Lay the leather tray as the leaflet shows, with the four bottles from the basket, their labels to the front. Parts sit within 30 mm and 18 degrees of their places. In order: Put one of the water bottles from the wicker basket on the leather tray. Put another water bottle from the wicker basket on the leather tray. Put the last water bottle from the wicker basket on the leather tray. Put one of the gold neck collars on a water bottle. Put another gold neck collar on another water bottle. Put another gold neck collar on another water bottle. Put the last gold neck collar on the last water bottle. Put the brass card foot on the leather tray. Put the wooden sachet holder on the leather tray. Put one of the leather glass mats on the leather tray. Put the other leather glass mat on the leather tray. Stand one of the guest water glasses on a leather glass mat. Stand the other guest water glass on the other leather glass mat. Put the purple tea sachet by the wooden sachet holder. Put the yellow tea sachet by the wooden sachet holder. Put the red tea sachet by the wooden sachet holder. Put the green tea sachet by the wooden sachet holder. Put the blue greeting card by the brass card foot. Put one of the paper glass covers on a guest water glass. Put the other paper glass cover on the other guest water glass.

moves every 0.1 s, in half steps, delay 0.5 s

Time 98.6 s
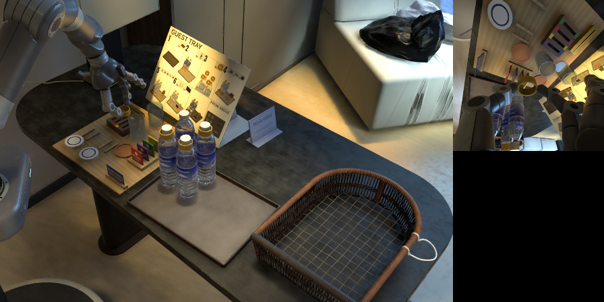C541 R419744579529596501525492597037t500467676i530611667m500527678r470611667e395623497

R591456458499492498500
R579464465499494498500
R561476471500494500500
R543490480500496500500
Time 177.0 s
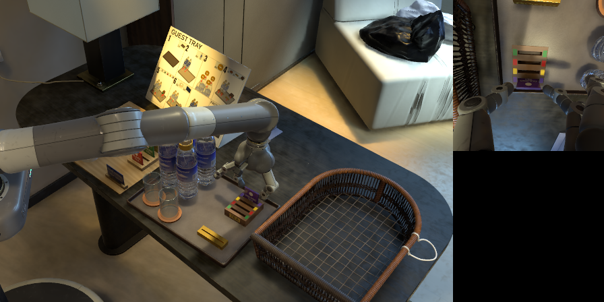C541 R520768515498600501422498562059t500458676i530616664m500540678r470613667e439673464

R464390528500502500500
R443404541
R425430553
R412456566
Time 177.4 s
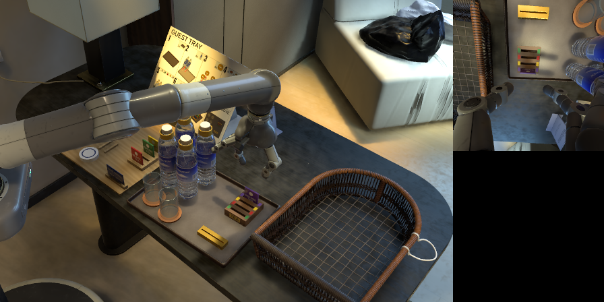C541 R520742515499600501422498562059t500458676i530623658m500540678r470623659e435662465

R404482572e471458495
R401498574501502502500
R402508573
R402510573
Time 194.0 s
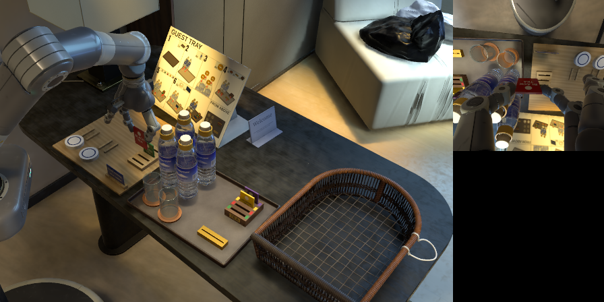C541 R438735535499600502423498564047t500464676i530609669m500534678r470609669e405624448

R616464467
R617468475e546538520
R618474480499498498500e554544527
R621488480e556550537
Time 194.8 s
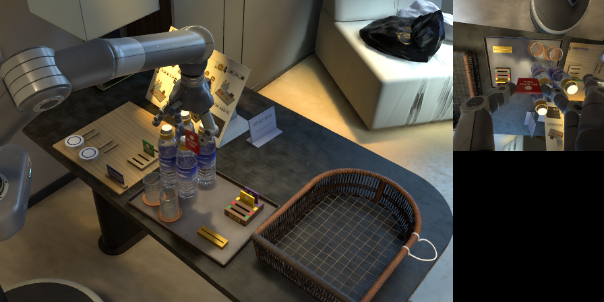C541 R483717512497600502423497563047t500464676i530609669m500534678r470609669e414634445

R532618496e532558496
R512622499e526552488
R503622500e523552485
R498608501
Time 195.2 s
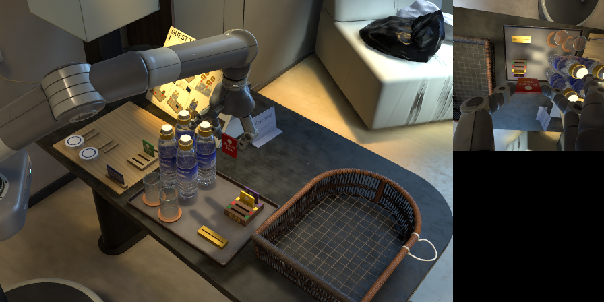C541 R505720508497600502422497563047t500464676i530609669m500534678r470609669e425644452

R498588501
R498566501
R498546501
R499522498
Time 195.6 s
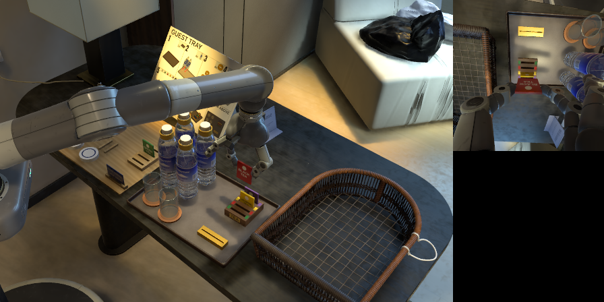C541 R513747506497600501422497563047t500464676i530609669m500534678r470609669e434661452

R499506498
hold
hold
R500508500
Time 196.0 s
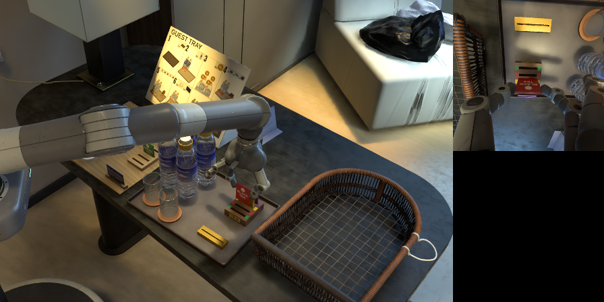C541 R513764506498600501422498563047t500464676i530609669m500534678r470609669e436667452

R500518500501498502500
R500526500
R501528502
R500530500
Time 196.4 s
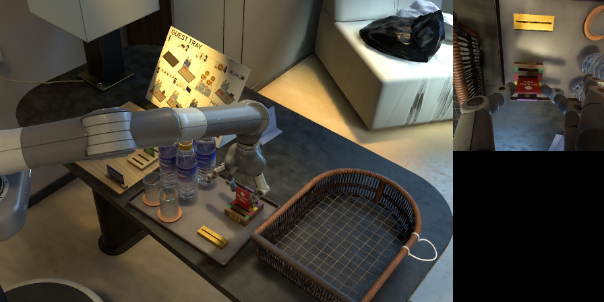C541 R513767506498600501422498563047t500464676i530609669m500534678r470609669e437668451

R500526500e504518495
R500514500
R500504500
hold
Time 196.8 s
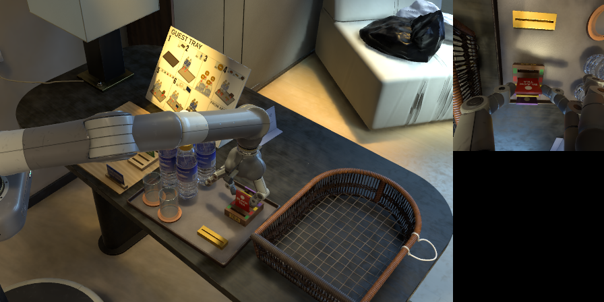C541 R513772506497600502422497562047t500464676i530609669m500534678r470609669e438671452

hold
Rt500502500m500497500
R500502500t500500499m500499500
Rt500498500m500501500
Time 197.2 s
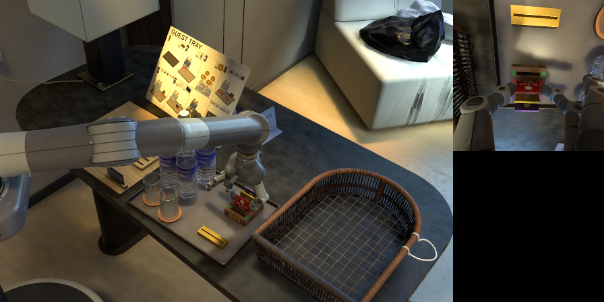C541 R513776506498600502422497562047t500464676i530609669m500534678r470609669e438674451

R500498500t500497500m500503500
Rt500496500m500504500
R499494498t500495500i500504497m500505500r500504497
R499474498i500510493r500510493
R500448500i500512491r500512491
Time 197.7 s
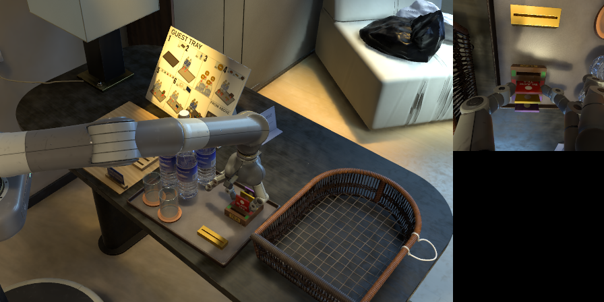C541 R513776506498600502422497562049t500463676i530609669m500535678r470609669e439674451

R500416500t500499500i500510492r500511492
R498394501i500505495r500507494e482448499
R498380501i500505496e480446503
R498376501r500502498e476444511
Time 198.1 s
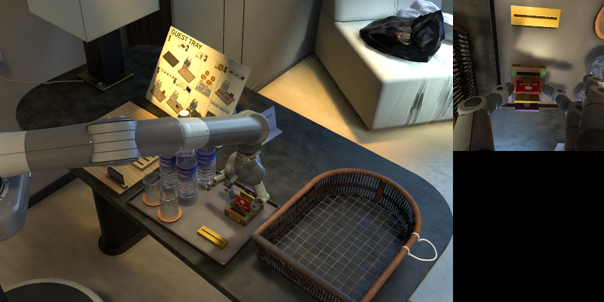C541 R513774506498600502422497562058t500458676i530613666m500539678r470612667e438672451

R490376510e474444515
R477380520i500504496r500501499e472444516
R457396536e468442514
R436418552500502500500e466442511
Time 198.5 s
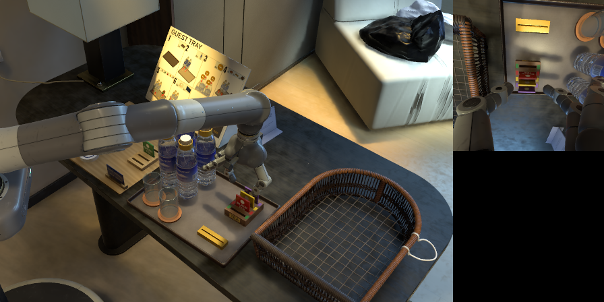C541 R513755506498600502422497562060t500458676i530620661m500540678r470623659e435664451

R420448567i500504496e466450508
R409476575498502501500i500503497e472460509
R404502579
R404514579
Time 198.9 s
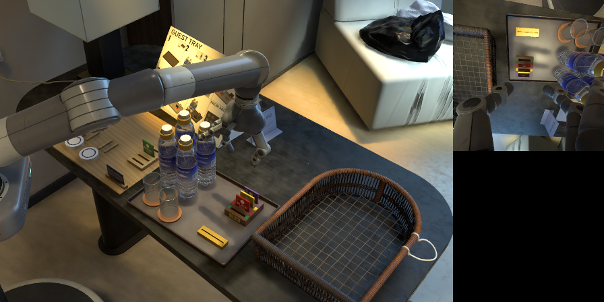C541 R508726511498600502422497562060t500458676i530622659m500540678r470624657e428648454

R403520577
R405520576501502502500i500503497
R405520576e494492522
R404522579e498496527
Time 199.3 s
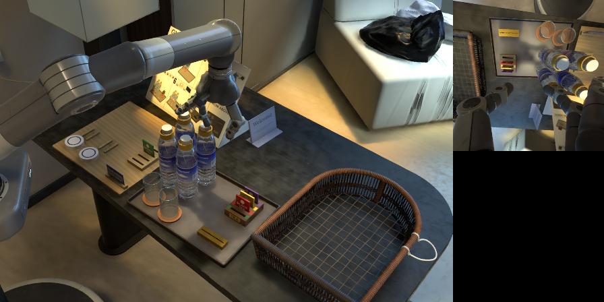C541 R491719524499600501423498563060t500458676i530621660m500540678r470624657e422640455

R406528578500500500500i500503497e500498536
R407534576e501502540
R414550569501502502500i500503497e507512542
R424568561501502502500i500503497e516522543
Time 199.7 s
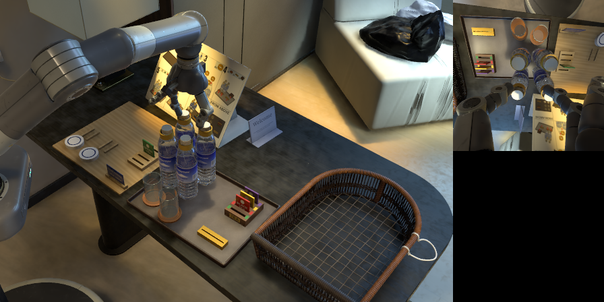C541 R467724544498600501423498564060t500458676i530620661m500540678r470624657e418635461

R438588550i500503497e523534543
R451598538i500503497e526542540
R470596523e527544532
R483586513i500505496e525540523
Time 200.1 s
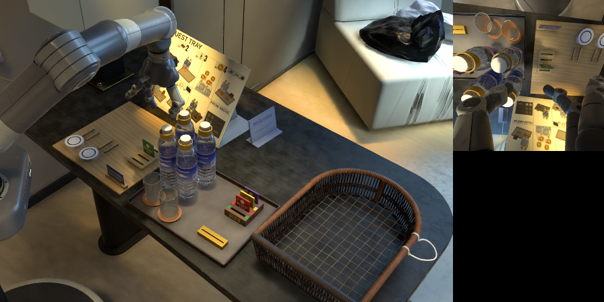C541 R447732561499600501424499565060t500458676i530618663m500540678r470624657e418635470

R494568505i500506495e519532515
R498548501e513524507
R500524500i500505496
Ri500505496
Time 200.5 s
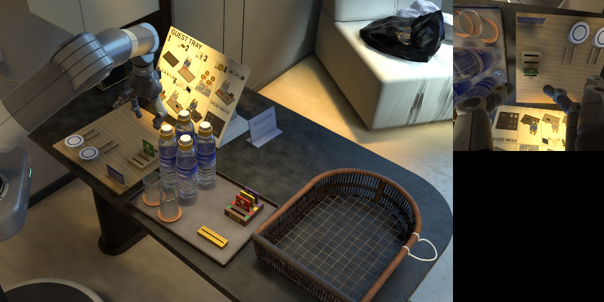C541 R436750569498600500424498565060t500458676i530616665m500540678r470624657e422641478

Ri500505496
Ri500503497
hold
hold
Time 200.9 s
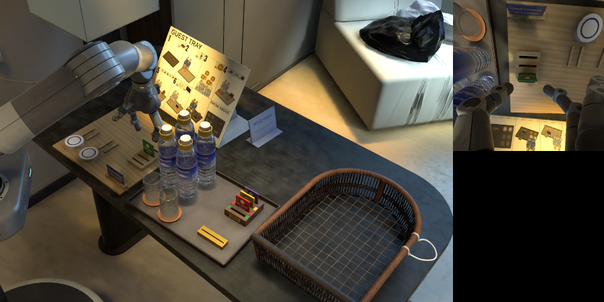C541 R435764571498600501424498565060t500458676i530619662m500540678r470624657e427649482

R500518500
R501536502
R500544503
R498544501
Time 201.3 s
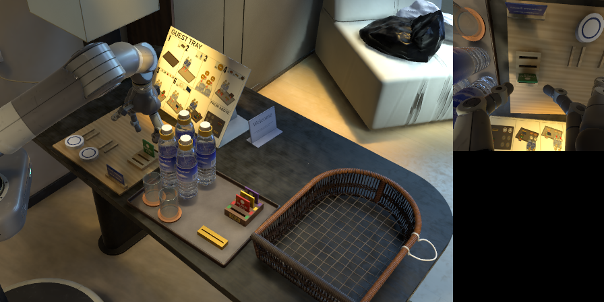C541 R435764570498600501424498565060t500458676i530624658m500540678r470624657e427649482

R500536500
R500526500
R502514499
hold
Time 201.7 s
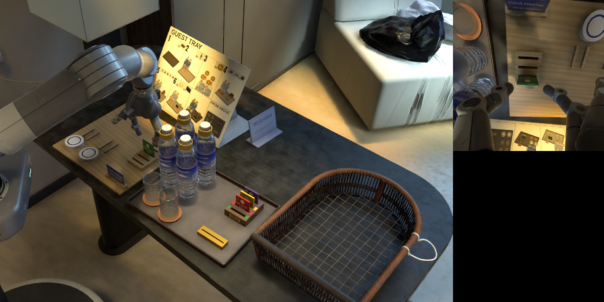C541 R435770571498600501424498565060t500458676i530624657m500540678r470624657e428652484

hold
hold
Rt500504500m500495500
Rt500505500
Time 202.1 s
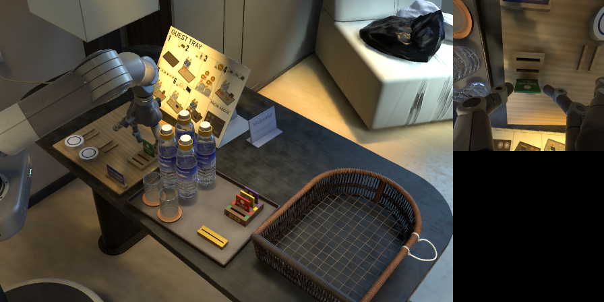C541 R435776571498600501424498565060t500458676i530624657m500540678r470624657e430656486

Rm500494500
Rt500505500m500494500
Rt500505500m500494500
Rt500501500m500498499
Rt500503499i500497503m500494498r500497503
Ri500493506r500494505
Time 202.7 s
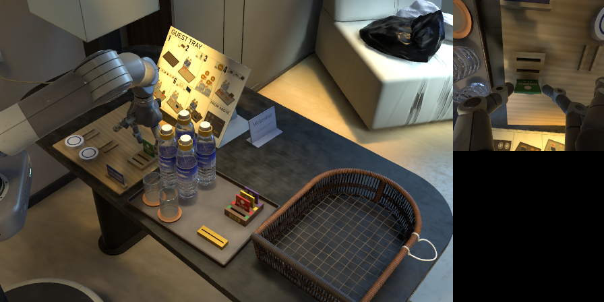C541 R435776571498600501424498565054t500460676i530624657m500537678r470624657e430656486

R499496498t500504499m500494499r500493506
R500476500i500494505r500492506e498490491
R500448500i500494505r500492506e491476485
R500420500i500494504r500492506e480458480
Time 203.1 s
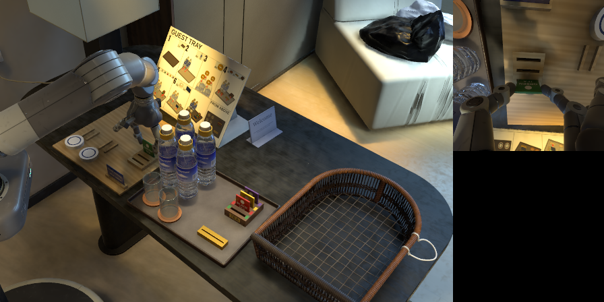C541 R435776571498600501424498565048t500463676i530624657m500534678r470624657e430656486

R498398501i500498502r500493504e473448478
R500382500500502500500e467442477
R502378496i500498501r500498501e465444477
R510378490i500499500e463448475
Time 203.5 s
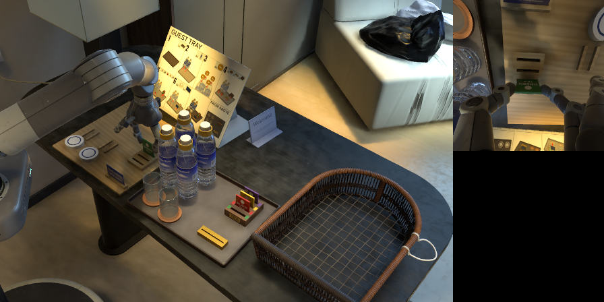C541 R435772571498600501424498565048t500463676i530617663m500533678r470616664e429653484

R519382483e464452472
R537390466i500497502e469460466
R555404453
R571426438498498501500
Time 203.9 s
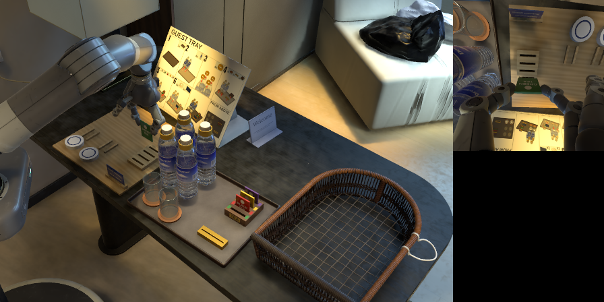C541 R435749571499600502424498565047t500463676i530614666m500533678r470608669e421640478

R581446428
R587466420
R591480418e507506460
R592488416e512512463
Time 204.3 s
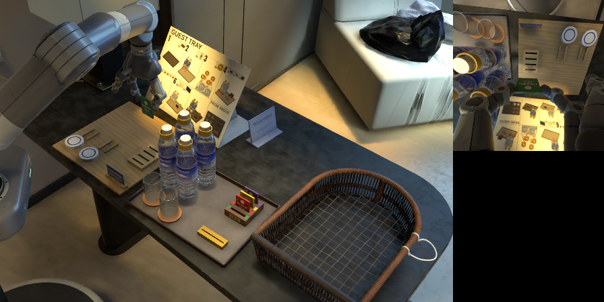C541 R441724565499600502424498565047t500463676i530611667m500533678r470608669e414631470

R594492415499498498500e511514469
R592492416e513516475
R591492418
R592496416
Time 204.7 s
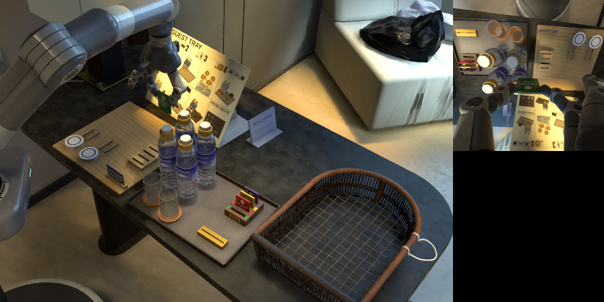C541 R456714551498600502424498564047t500463676i530609669m500533678r470608669e412629463

R591502418
R587518420499498498500
R583540424
R571568438e539554482
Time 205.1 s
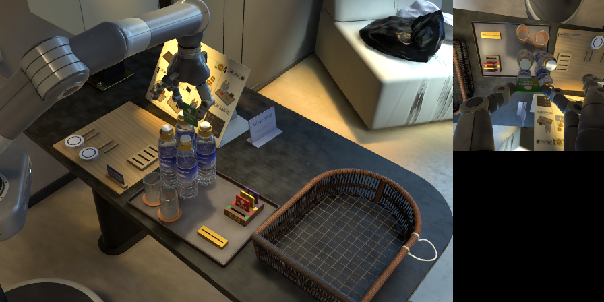C541 R479711530498600502423498564047t500463676i530609669m500533678r470608669e416633454

R555592453
R534610469
R518616484499500498500
R506620495
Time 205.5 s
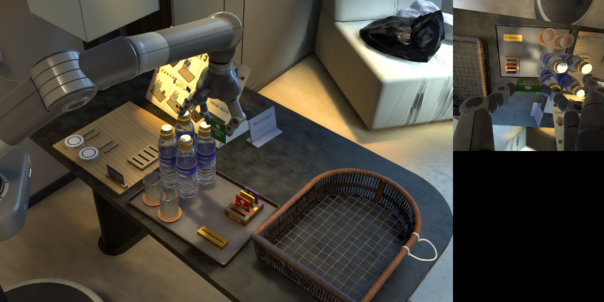C541 R499713512498600502422498563047t500463676i530609669m500533678r470608669e422640452

R500618500e525554483
R498604501
R498586501
R498562501
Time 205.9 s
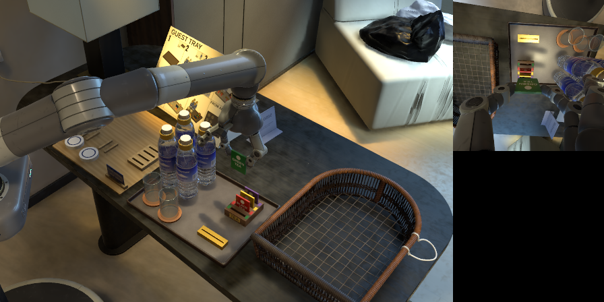C541 R509731503498600501422498563047t500463676i530609669m500533678r470608669e428650449

R498542501
R500522500
hold
hold
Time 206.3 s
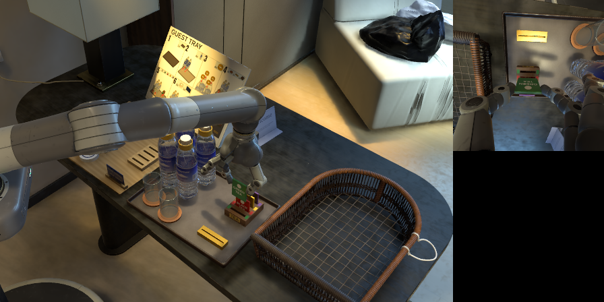C541 R510759502498600501422498563047t500463676i530609669m500533678r470608669e434663446

hold
hold
R497510500
R497520500501498502500
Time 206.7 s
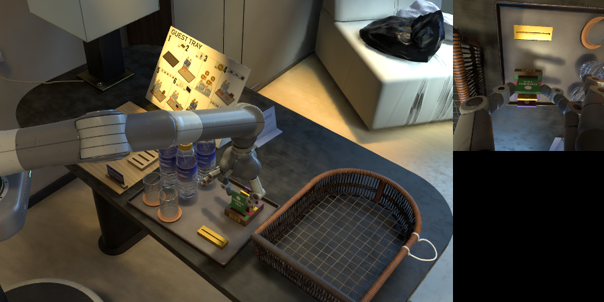C541 R510767502499600501422498563047t500463676i530609669m500533678r470608669e435666446

R500526500
R501528502
R498528501
R499526498
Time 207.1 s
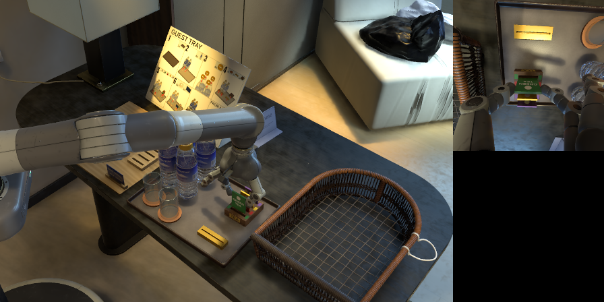C541 R510767502499600501422498563047t500463676i530609669m500533678r470608669e435666446

hold
R500504500
hold
hold
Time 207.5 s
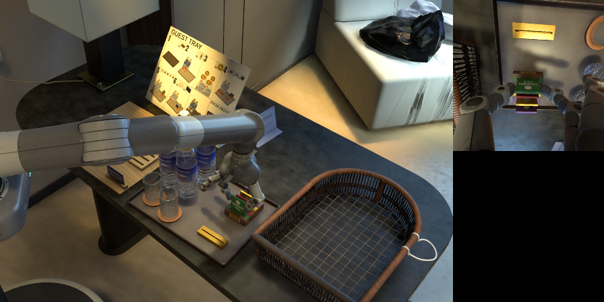C541 R509772502498600501422497562047t500463676i530609669m500533678r470608669e436669446

R500502500t500503499i500499500m500496499
Rt500501500i500499500m500499500
Rt500499500i500501500m500501500
Rt500498500i500501500m500502500
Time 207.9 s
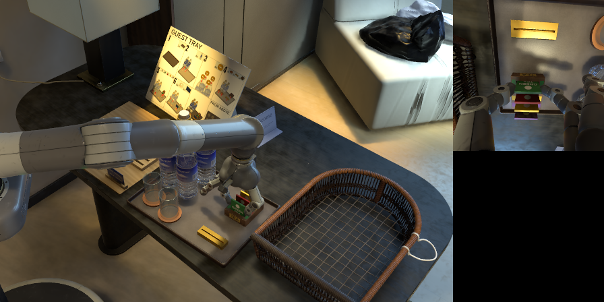C541 R509776502498600502422497562047t500463676i530609669m500533678r470608669e437671446

R500498500t500496500m500503500
R500492500t500495500m500504500
R500472500t500497500i500504497m500505500r500504498e496490495
R500448500i500510493r500510493e491476495
R500416500i500512491m500502500r500512491e484458499
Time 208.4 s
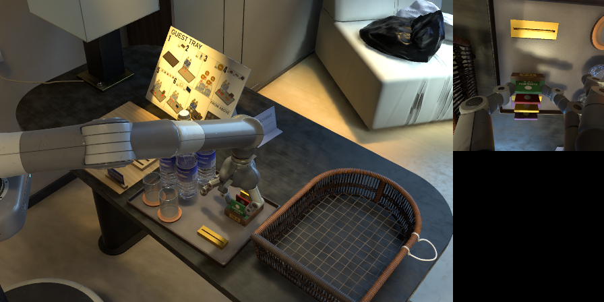C541 R509776502498600502422497562049t500462676i530608669m500534678r470608669e437671446

R500394500i500510492r500510492e480446503
R500380500i500506495r500507494e476444505
R498376501500502500500e475442510
R488376501500514500500i500505496r500503498e470440508
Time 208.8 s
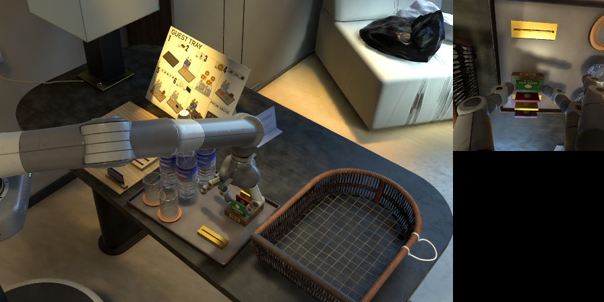C541 R509772502498600502422498562058t500458676i530610668m500539678r470611668e436668446

R474380505500528500500
R452400509501550502500
R436422512503570500500
R427452513502578499500e434420496
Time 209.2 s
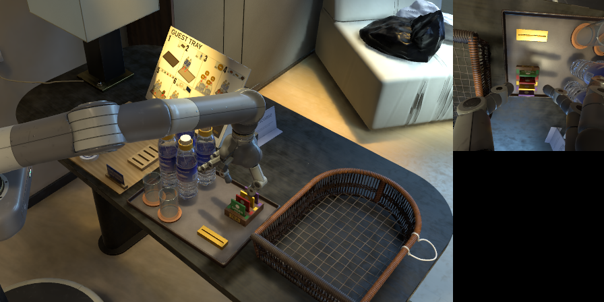C541 R509751502498600502422498562059t500458676i530620661m500540678r470622659e432659446

R426476512502578499500e425416515
R425494515503580498500e419418532
R424504516503584498500e412420553
R423510514500586497500e410426570
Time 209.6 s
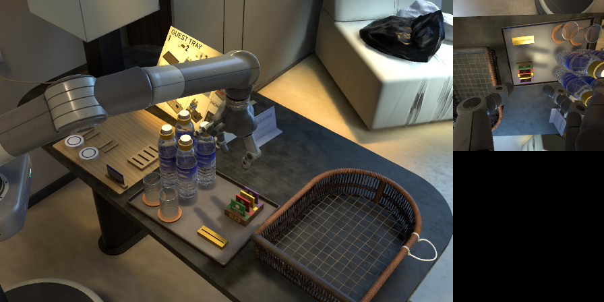C541 R502724504500600503443497582059t500458676i530624657m500540678r470625657e420640445

R423514514500584497500e415440576
R424518516500584497500e423456564
R429516516500582497500e441470545
R435516517498578497500e456480531
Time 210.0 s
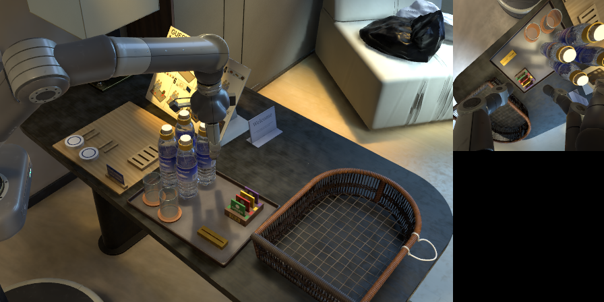C541 R487719506504600504493497600059t500458676i530624657m500540678r470625657e407626449

R438518518498578497500
R439518519499578498500
R440518521497578500500
R441518522496580501500
